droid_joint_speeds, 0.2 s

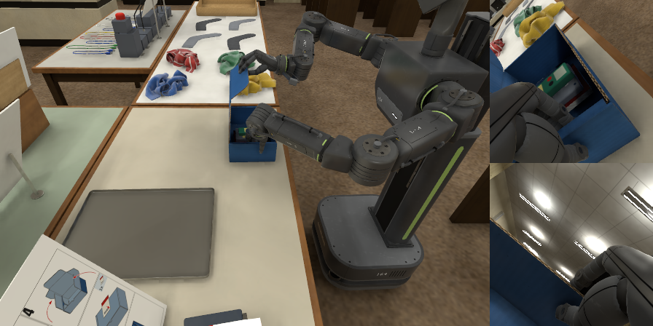R joints 104 35 -105 115 -4 -75 104, 622 -62 267, 87 6 -49, 49 4 87, 0, tips 13 33 103, 19 43 105, 5 43 104, -11 42 102, -24 44 91. L joints 81 33 -81 76 110 -67 -49, 565 80 56, -3 0 -100, -6 100 0, 4, tips 13 -31 104, 19 -46 106, 3 -48 105, -10 -50 102, -23 -50 92. Torso joints 566. Base. Camera 657 838 642, -4 -76 -65, -100 4 1

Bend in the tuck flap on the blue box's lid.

[-0.12, -0.01, -0.06, 0.02, -0.29, -0.07, 0.12, 1.00, 0.000, 0.000, 0.000, 0.000, 0.000, 0.000, 0.000, 0.000, 0.000, 0.000, 0.000, 0.000, 0.000, 0.000, 0.000, 0.00, 0.00, 0.00, 0.00, 0.00, 0.00, 0.00, 1.00, 0.000, 0.000, 0.000, 0.000, 0.000, 0.000, 0.000, 0.000, 0.000, 0.000, 0.000, 0.000, 0.000, 0.000, 0.000, 0.000, 0.000, 0.000, 0.00]
